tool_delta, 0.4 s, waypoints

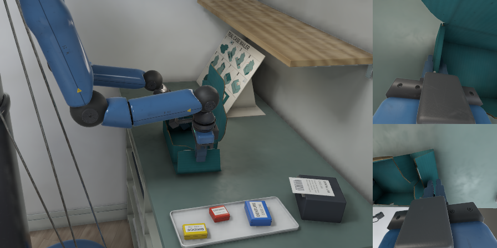R 76 663 1085, 0 98 21, 18 21 -96, 9. L 27 706 1385, 56 82 11, 19 0 -98, 13. Base. Camera 735, 2 45 89, 100 -5 0

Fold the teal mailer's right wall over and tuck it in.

R501467486500510500557 L496499505501500499490 B500500500
